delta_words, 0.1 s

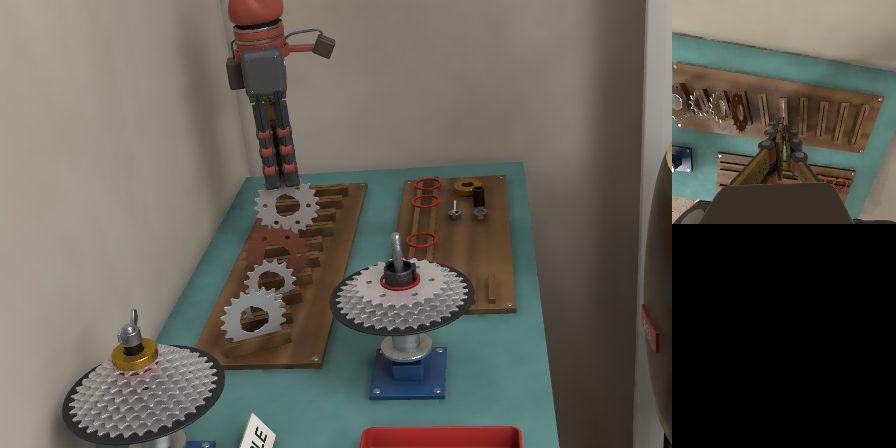R -128 457 1134, 0 100 0, -6 0 100, 1. Base. Camera 577, -5 43 90, 99 12 0

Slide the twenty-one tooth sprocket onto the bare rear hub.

R right 7 up 30 near 21 tipaway 7 cw 1 tipright 1 close 1 B500500500
